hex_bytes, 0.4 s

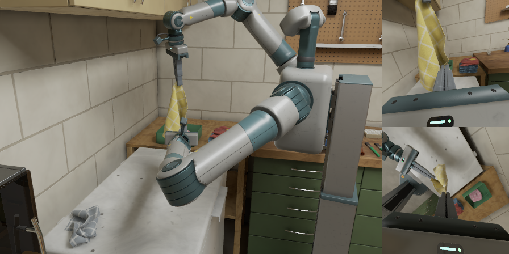R -50 230 1364, 7 98 17, -45 -13 89, 2. L -27 430 1315, 5 6 100, 100 1 -5, 2. Base. Camera 665, 0 30 95, 100 -1 0

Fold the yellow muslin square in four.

7738198728C18E6B09FFF8567D173368C72B80AFFF800800800
